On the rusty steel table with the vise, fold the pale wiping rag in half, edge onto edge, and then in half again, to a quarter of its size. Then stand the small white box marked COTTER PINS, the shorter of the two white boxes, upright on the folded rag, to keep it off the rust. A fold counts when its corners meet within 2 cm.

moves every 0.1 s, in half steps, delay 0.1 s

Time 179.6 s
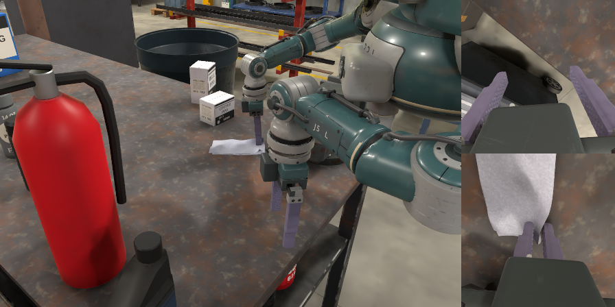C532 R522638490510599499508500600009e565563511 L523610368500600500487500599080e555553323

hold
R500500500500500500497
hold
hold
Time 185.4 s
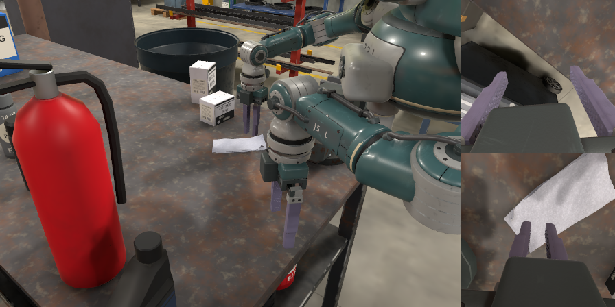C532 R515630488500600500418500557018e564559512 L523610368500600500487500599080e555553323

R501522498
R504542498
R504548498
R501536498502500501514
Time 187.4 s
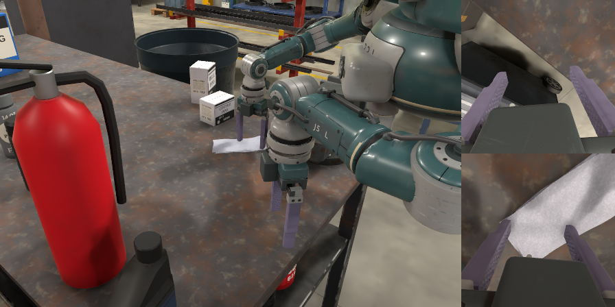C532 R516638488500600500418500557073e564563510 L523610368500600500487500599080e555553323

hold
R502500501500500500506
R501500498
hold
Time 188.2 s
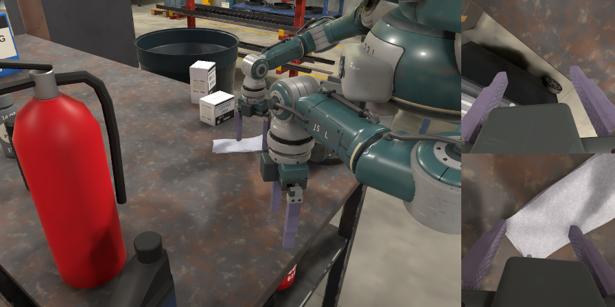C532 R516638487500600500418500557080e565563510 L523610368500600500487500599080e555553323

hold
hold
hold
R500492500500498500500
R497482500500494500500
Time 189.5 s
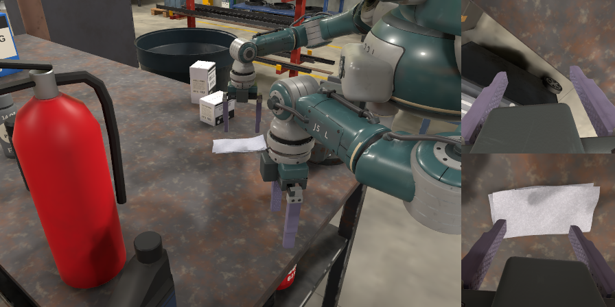C532 R508628490500600500400500499080e560561509 L523610368500600500487500599080e555553323

R489500504500478500500
R496500502
hold
hold
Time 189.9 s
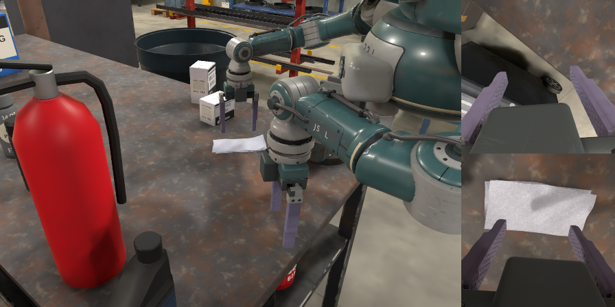C532 R506628490500600500401500486080e558561508 L523610368500600500487500599080e555553323

R501512498
R503522497
R502536494
R501540496500502500500
R501538498
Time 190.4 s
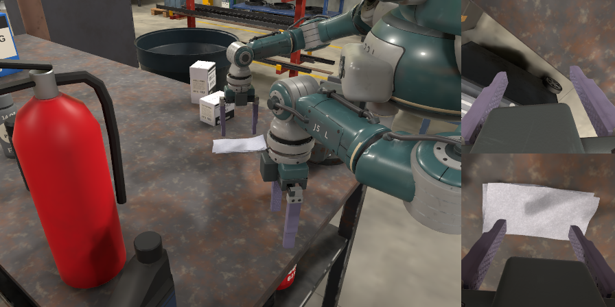C532 R506632490500600500401500486080e558563508 L523610368500600500487500599080e555553323

R501530498
R500520500
R500514500
R500508500
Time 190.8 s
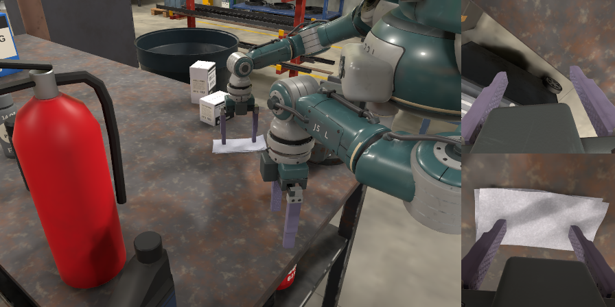C532 R507638489500600500401500487080e558565506 L523610368500600500487500599080e555553323

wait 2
R500502500500500500490
R500502500500500500490
R500502500500500500490
hold
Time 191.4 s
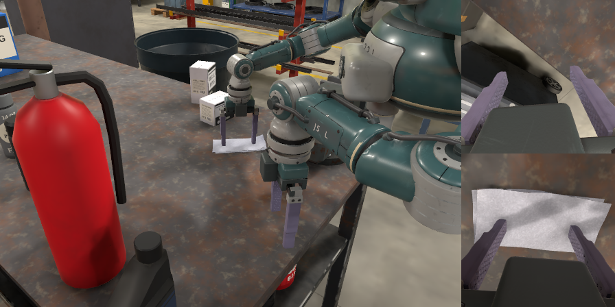C532 R506639489500600500401500487080e558566506 L523610368500600500487500599080e555553323

hold
hold
R503502500500500500490
R503502500500500500490
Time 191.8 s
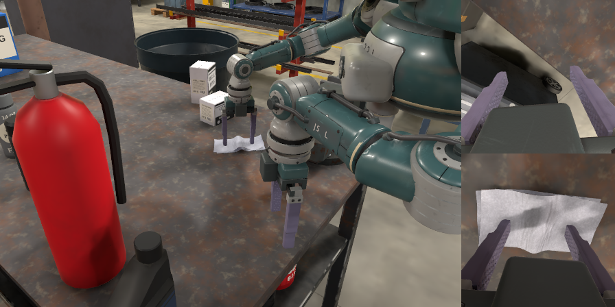C532 R506639489500600500401500487070e558566506 L523610368500600500487500599080e555553323

hold
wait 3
R500498500
R500494500500500500509
R498492499
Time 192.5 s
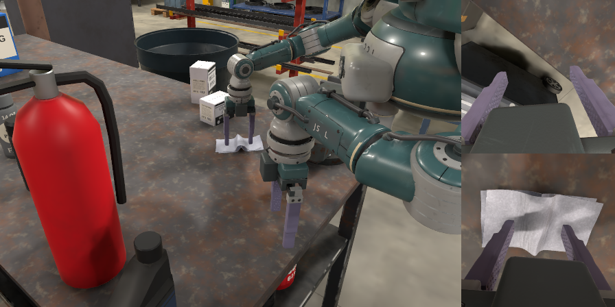C532 R507639489500600500401500487060e558566506 L523610368500600500487500599080e555553323

R497492500
hold
hold
hold
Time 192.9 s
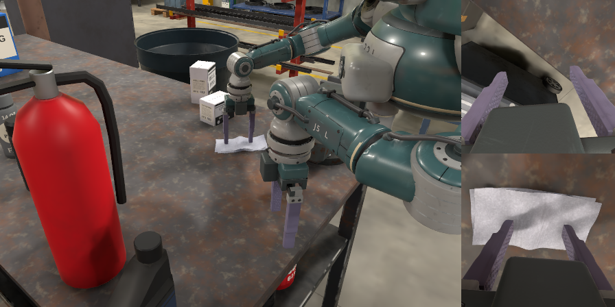C532 R506638489500600500401500487067e558565506 L523610368500600500487500599080e555553323

R500502500
R500504500
R501508498
R501508498
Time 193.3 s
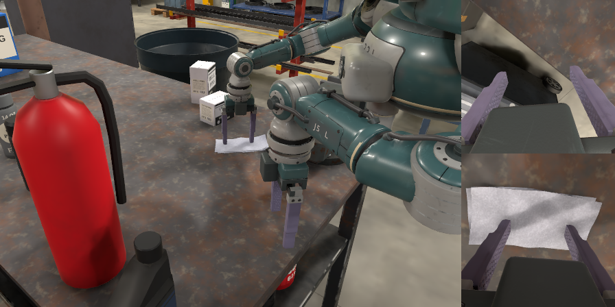C532 R506638489500600500401500487069e558565506 L523610368500600500487500599080e555553323

R500506500
hold
R500502500
hold
R500502500501500498490
R500502500501500498490
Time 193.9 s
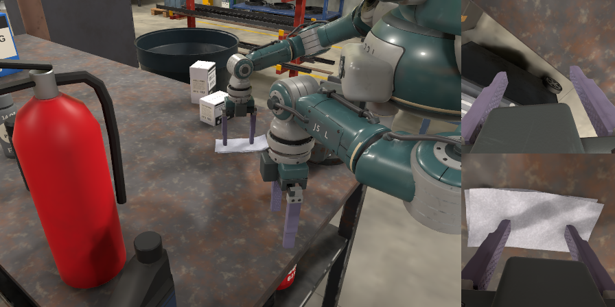C532 R506639489499600500401499487069e558566506 L523610368500600500487500599080e555553323

R500502500500500500490
hold
hold
hold
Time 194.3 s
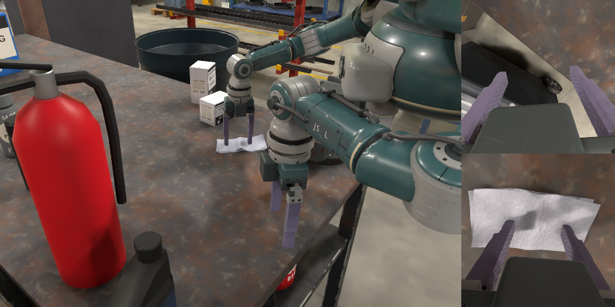C532 R506639489499600500401499487059e558566506 L523610368500600500487500599080e555553323

R503502500500500497490
R503502500500500497490
hold
R500502500500500500500
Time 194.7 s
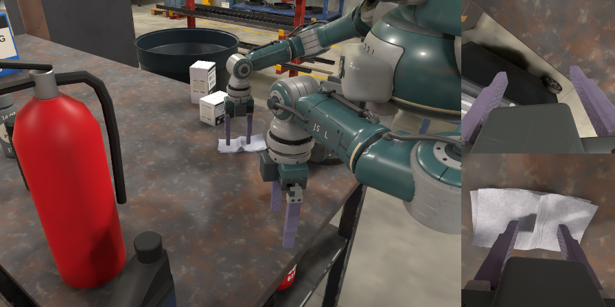C532 R506639489500600500401500487050e558566505 L523610368500600500487500599080e555553323

hold
hold
R501502498500500500503
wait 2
R502502501500500500508
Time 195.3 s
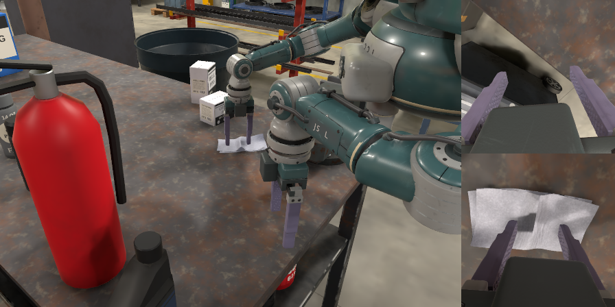C532 R506639489500600500401500487052e558566506 L523610368500600500487500599080e555553323

hold
R500502500500500500508
hold
hold
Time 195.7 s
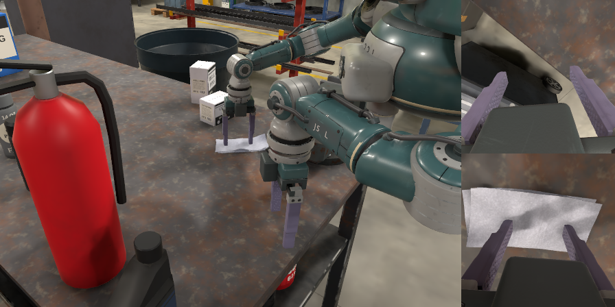C532 R506639489499600500401499487068e558566506 L523610368500600500487500599080e555553323

hold
R501500498
R501498498
R503494500
R502488501
R504482501500500500488
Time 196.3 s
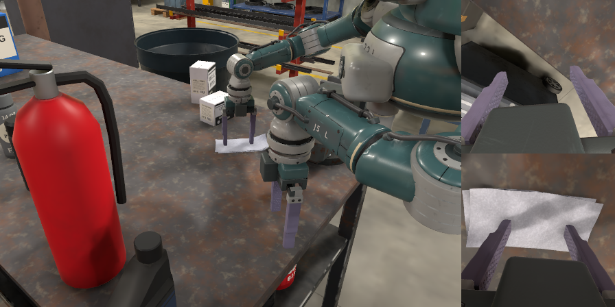C532 R506638489500600500401500487068e558566506 L523610368500600500487500599080e555553323

R504480501
R506482502500500500479
R505488504
R505492504
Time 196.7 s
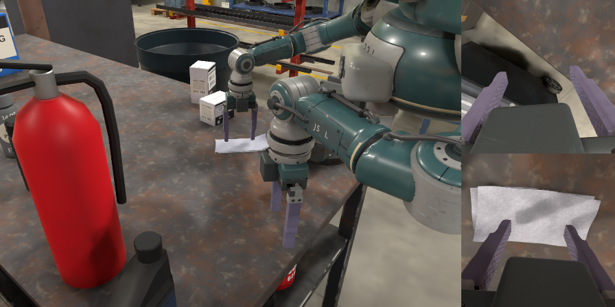C532 R507635490499600500401499487064e559564507 L523610368500600500487500599080e555553323

hold
hold
hold
R503508500
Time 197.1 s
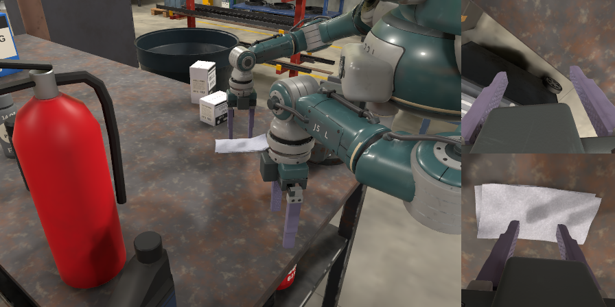C532 R508634490499600500401499487047e559563508 L523610368500600500487500599080e555553323

R506516500
R507522501501500498503
R504520501
R503516500
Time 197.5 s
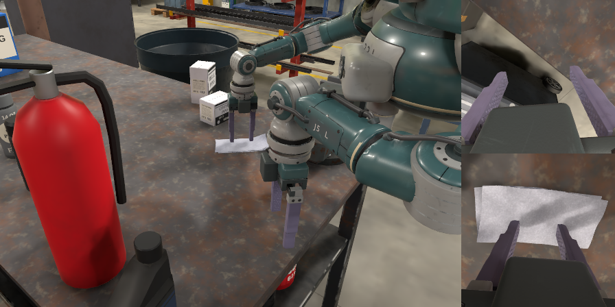C532 R509637490500600500401500487047e560564508 L523610368500600500487500599080e555553323

R501512498
R500508500
hold
hold
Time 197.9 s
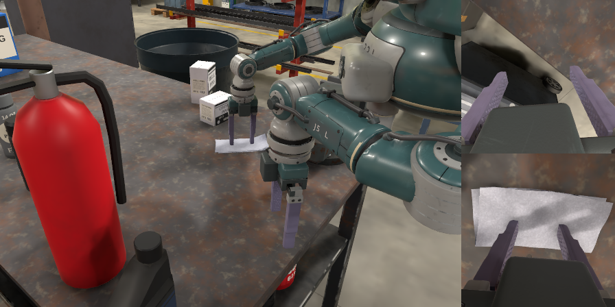C532 R509639490500600500401500487050e560565507 L523610368500600500487500599080e555553323

R500502500500502500490
R500502500500502500490
R500502500500500500490
hold
hold
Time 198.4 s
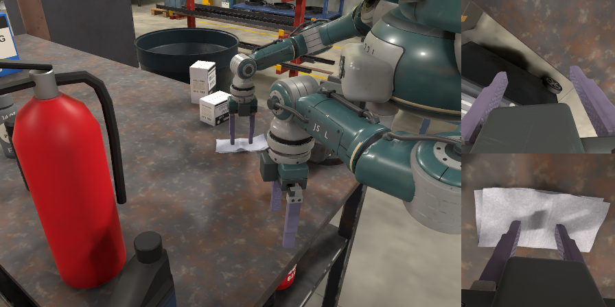C532 R509639490500600500401500487040e560565507 L523610368500600500487500599080e555553323

hold
R501502498500500500492
hold
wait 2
R502502501500500500490
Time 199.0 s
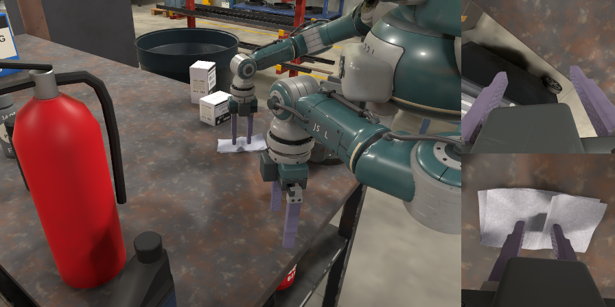C532 R509639490500600500401500487033e560565507 L523610368500600500487500599080e555553323

R500502500500500500490
hold
R500502500500500500503
hold
hold
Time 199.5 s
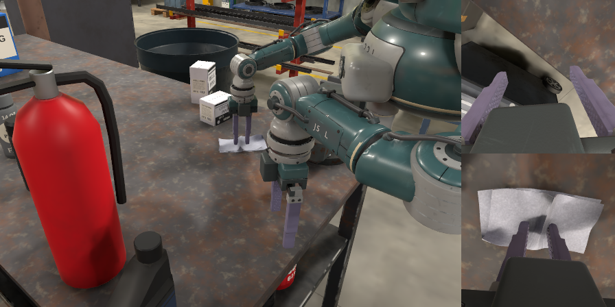C532 R509639490500600500401500487023e560565507 L523610368500600500487500599080e555553323

hold
hold
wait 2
R501502498500500500512
hold
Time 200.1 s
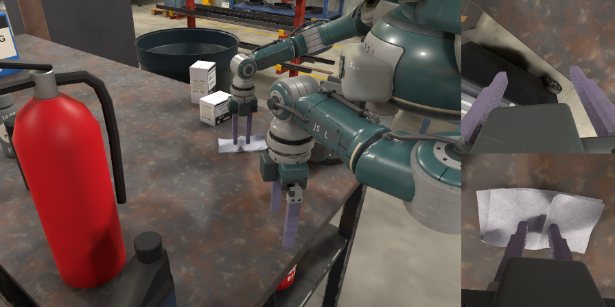C532 R509639490500600500401500487026e560565507 L523610368500600500487500599080e555553323

hold
hold
R500502500498500499512
hold
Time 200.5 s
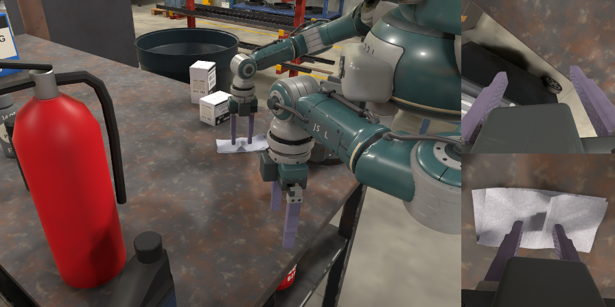C532 R509639490500600500401500487042e560565507 L523610368500600500487500599080e555553323

R500500500500500500500
hold
hold
hold
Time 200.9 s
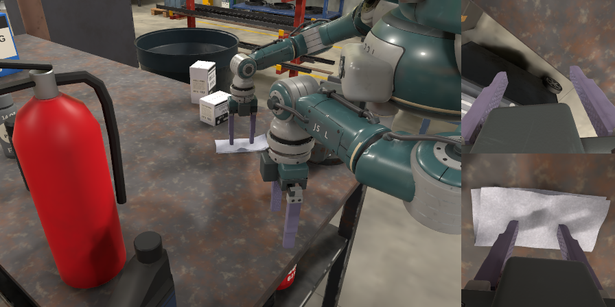C532 R509639490500600500401500487050e560565507 L523610368500600500487500599080e555553323

hold
R500496500
R502490501
R499482504
R498480509
R497482513
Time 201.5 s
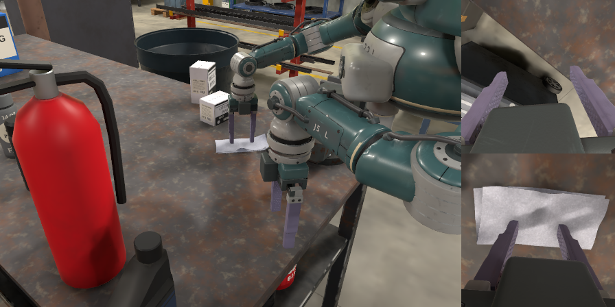C532 R509637491500600500401500487050e560563508 L523610368500600500487500599080e555553323

R498486511
hold
hold
hold
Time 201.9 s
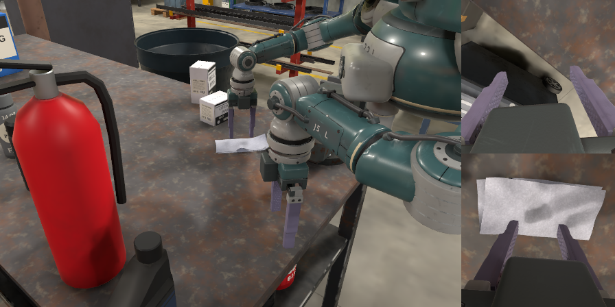C532 R508634492500600500401500487050e560562509 L523610368500600500487500599080e555553323

R500508503
R500514503
R500518503
R499518502
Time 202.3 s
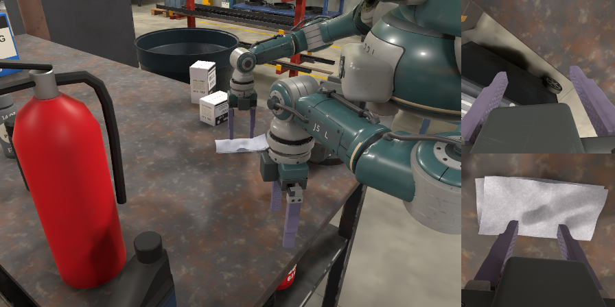C532 R508636493500600500401500487050e560563509 L523610368500600500487500599080e555553323

R500516503
R500514500
hold
hold
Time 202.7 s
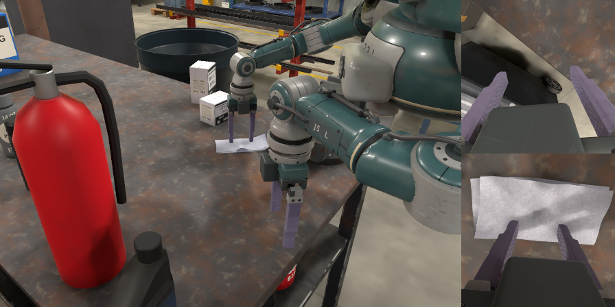C532 R508639493500600500401500487050e560564508 L523610368500600500487500599080e555553323

hold
R500502500500500500490
R500500500500500500490
R500500500500500500490
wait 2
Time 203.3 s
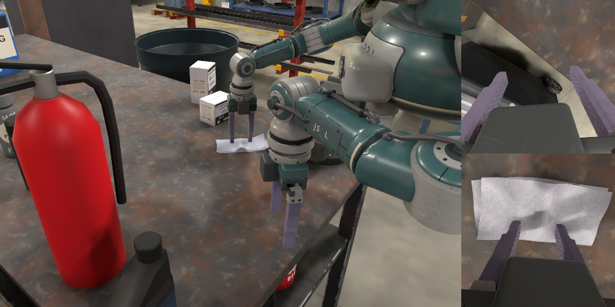C532 R508639493500600500401500487040e560564508 L523610368500600500487500599080e555553323

R500502500500500500503
R500502500500500500495
hold
hold
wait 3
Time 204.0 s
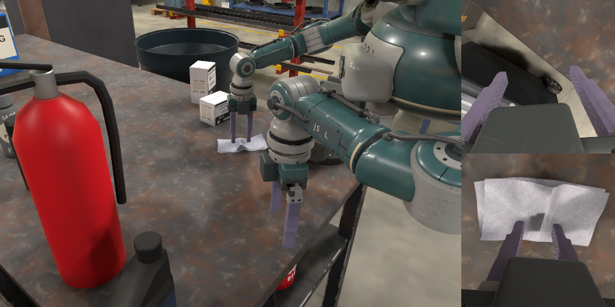C532 R508639493500600500401500487035e560564508 L523610368500600500487500599080e555553323

R501500498500500500493
hold
hold
hold
